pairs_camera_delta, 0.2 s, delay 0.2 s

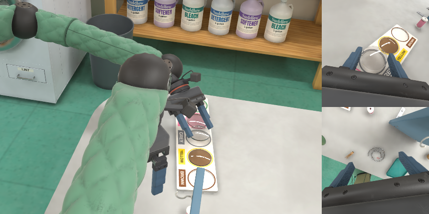R -37 117 805, -5 78 63, 51 56 -65, 110. L 113 65 1217, 43 88 -19, -83 31 -46, 64. Camera 852, 5 -78 -63

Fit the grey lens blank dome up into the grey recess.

R: position x=+0 y=+0 z=+0 rotation rx=+0.0 ry=+0.1 rz=+0.0 | L: position x=+0 y=+4 z=+4 rotation rx=+0.0 ry=+0.0 rz=-0.1 grip=-6
